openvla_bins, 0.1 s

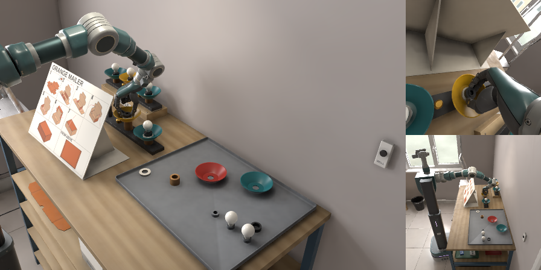R -300 -89 1470, -4 86 52, -100 -3 -2, 23, tips 15 27 124, 24 66 125, 6 65 124, -10 41 56, -22 41 52. Base. Camera 787, 3 -86 -52

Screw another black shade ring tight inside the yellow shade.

128 128 128 127 164 150 23 128 128 128 127 127 128 128 128 128 128 129 128 127 129 127 128 128 128
